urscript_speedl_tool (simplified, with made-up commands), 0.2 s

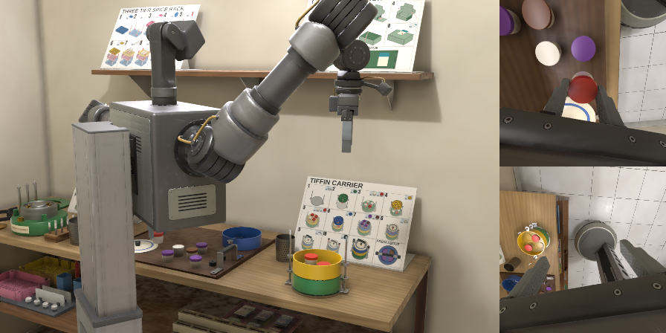R 234 199 1326, 0 100 0, -20 0 -98, 110. L -330 611 1914, 1 100 0, -75 1 -66, 41. Camera 715, 0 19 98, 100 0 0

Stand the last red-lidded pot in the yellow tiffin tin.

right: speedl(in_tool([0.000, 0.000, 0.000, 0.00, 0.00, 0.00]), a=5)
right: rq_move(0)
left: speedl(in_tool([0.194, -0.130, -0.047, -0.04, -0.01, -0.38]), a=5)
left: rq_move(183)
